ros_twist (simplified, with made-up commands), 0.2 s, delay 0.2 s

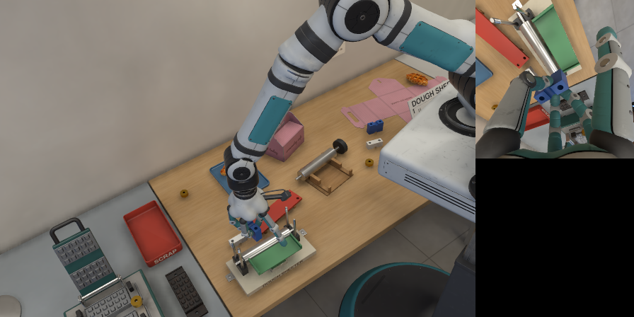R 393 419 955, 0 -1 -100, 13 99 -1, 16, tips 0 -18 146, 94 -30 143, 8 12 146, -8 13 146, -90 -30 144. Base. Camera -137 824 1846, 58 -44 -69, -69 -71 -13

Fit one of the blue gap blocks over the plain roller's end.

twist: {linear: {x: 0.028, y: 0.065, z: -0.006}, angular: {x: -0.01, y: -0.02, z: -0.03}}
gripper: {position: 0.001}
thumb: {thumb_x: 0.000, thumb_y: 0.000, thumb_z: 0.000}
index: {index_x: 0.000, index_y: 0.000, index_z: 0.000}
middle: {middle_x: 0.008, middle_y: -0.001, middle_z: 0.001}
ring: {ring_x: 0.000, ring_y: 0.000, ring_z: 0.000}
little: {little_x: 0.000, little_y: 0.000, little_z: 0.000}
cmd_vel: {linear: {x: 0.000, y: 0.000}, angular: {z: 0.00}}
